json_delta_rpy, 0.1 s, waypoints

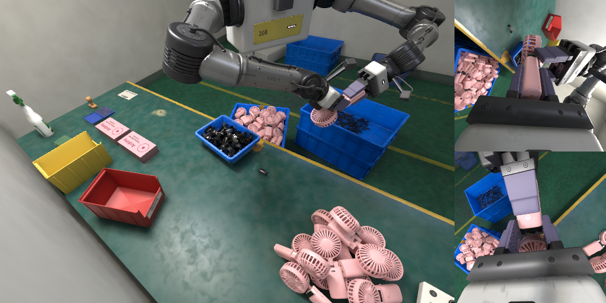R 429 34 1022, 7 83 -55, 100 -9 0, 42. L 433 78 1028, -8 -82 -56, -5 -56 83, 25. Base. Camera 860 -482 1437, -66 19 -73, 36 93 -8

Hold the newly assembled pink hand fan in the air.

{"right": {"position": {"x": 0.1, "y": -0.9, "z": 6.4}, "rotation": {"roll": 0.4, "pitch": 0.4, "yaw": -0.4}, "grip": 0.34}, "left": {"position": {"x": 0.3, "y": 1.6, "z": -2.5}, "rotation": {"roll": 1.0, "pitch": 0.1, "yaw": 0.0}, "grip": 0.00}, "base": {"forward": 0.1, "left": -0.1, "turn_left": 0.0}}
